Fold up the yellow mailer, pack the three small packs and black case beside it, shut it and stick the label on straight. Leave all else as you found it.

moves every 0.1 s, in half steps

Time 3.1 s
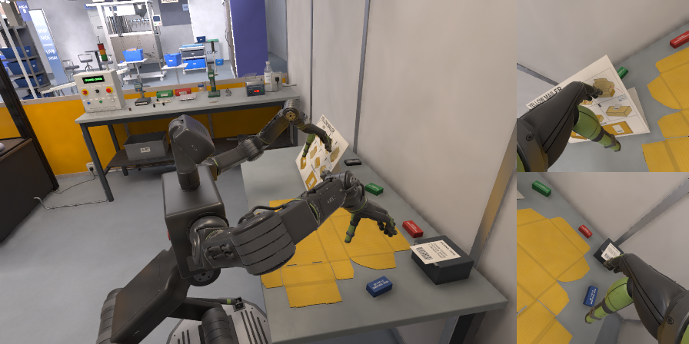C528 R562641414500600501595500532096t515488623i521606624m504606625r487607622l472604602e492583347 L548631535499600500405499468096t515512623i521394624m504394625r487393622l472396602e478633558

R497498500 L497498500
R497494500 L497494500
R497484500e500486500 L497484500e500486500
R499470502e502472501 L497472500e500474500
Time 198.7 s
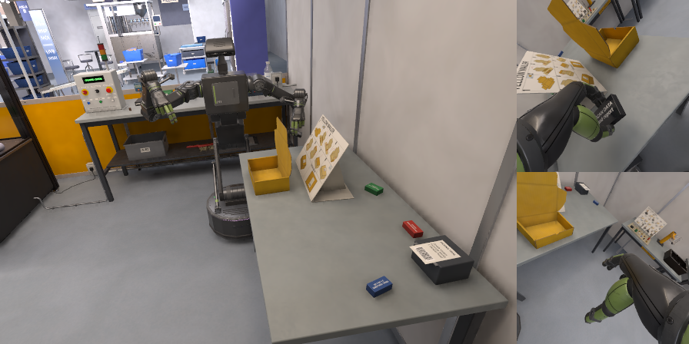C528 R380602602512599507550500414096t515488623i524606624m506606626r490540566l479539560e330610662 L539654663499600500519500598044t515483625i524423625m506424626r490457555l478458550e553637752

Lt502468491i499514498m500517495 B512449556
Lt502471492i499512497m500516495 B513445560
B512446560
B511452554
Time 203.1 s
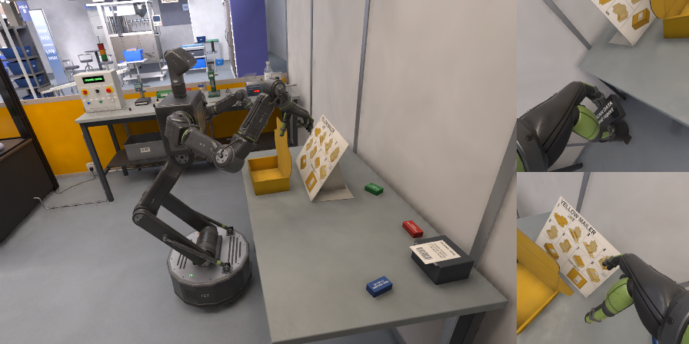C528 R526602530495599513592500539096t515488623i524606624m506606626r490540566l479539560e462610489 L484654695500600500405500531044t515483624i524424625m506424626r490457555l478458550e396637719

B520459548
B515469536
B510480524
B504491511
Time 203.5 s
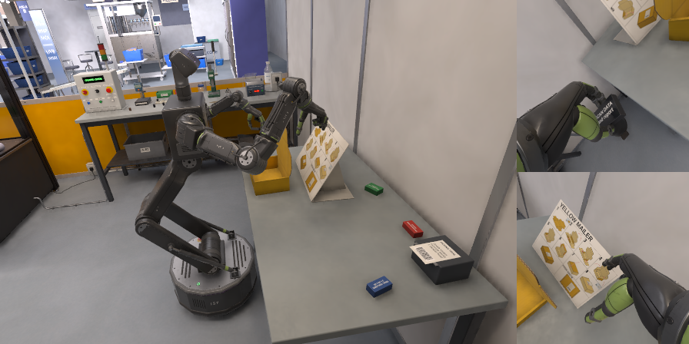C528 R541603531493599513587500549096t515488623i524606624m506606626r490540566l479539560e481610484 L481654691500600500402500520044t515483624i523424625m506424626r490457555l478458550e389637705

B500493508
B499485516
B498473530
B498461542
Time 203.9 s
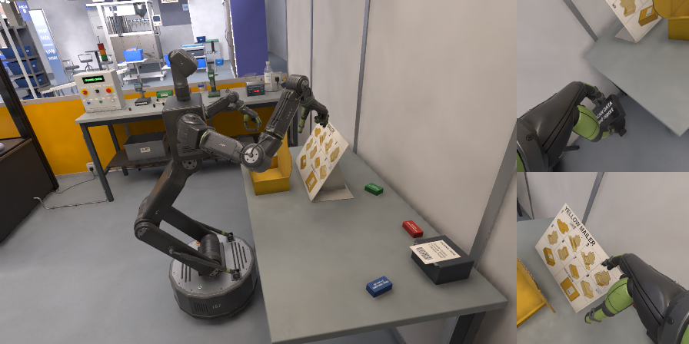C528 R544602535493599511583500555096t515488623i524606624m506606626r490540566l479539560e487610481 L473654689500600499401500514044t515483624i523424625m506424626r490457555l478458550e383637698

B498451552
B499444561
B499440566
B499438568
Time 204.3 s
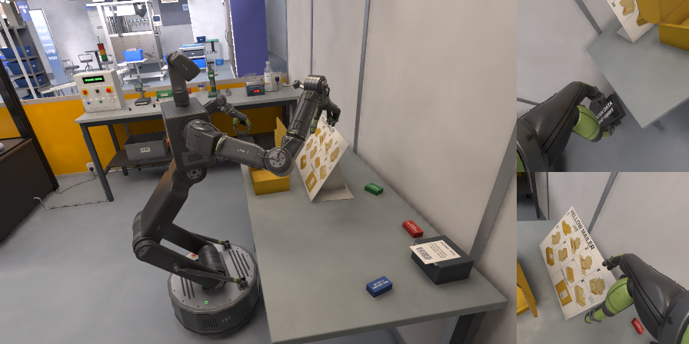C528 R555602536490599510572500569096t515488623i524606624m506606626r490540566l479539560e507610475 L457654675500600500400500495044t515483624i523424625m506424626r490457555l478458550e367637670

B499439568
B499442565
B498447558
B498454550
